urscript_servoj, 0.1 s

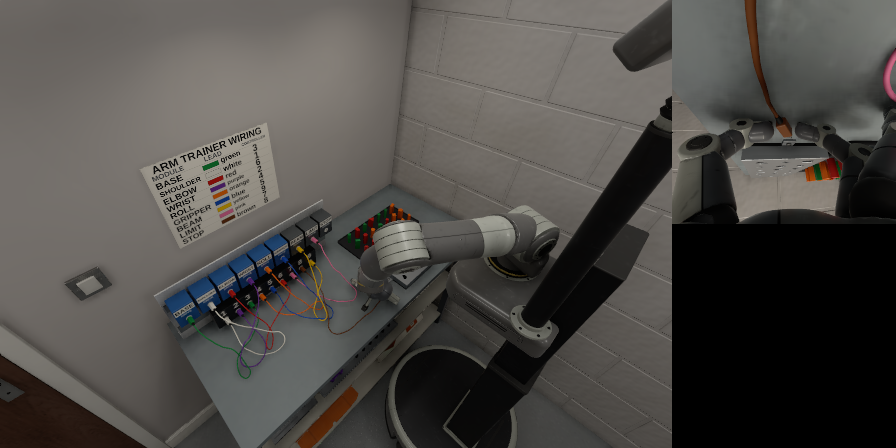R joints -70 71 -30 119 15 16 25, 404 111 6, 15 -49 -86, 98 15 9, 25, tips 0 -25 155, 30 125 156, 0 24 160, -30 124 157. Torso joints 965. Base. Camera -53 759 1084, 56 -49 -67, -68 -74 -2
servoj([-1.2277, 1.2472, -0.5221, 2.0690, 0.2565, 0.2725, 0.4283])
rq_move(213)
set_thumb([0.000, -0.025, 0.155])
set_index([0.030, 0.125, 0.156])
set_middle([0.000, 0.024, 0.160])
set_ring([-0.030, 0.124, 0.157])
set_torso([0.965])
set_base([0.000, 0.000, 0.0000])

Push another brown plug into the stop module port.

servoj([-1.2277, 1.2542, -0.5194, 2.0646, 0.2618, 0.2637, 0.4342])
rq_move(212)
set_thumb([0.000, -0.025, 0.158])
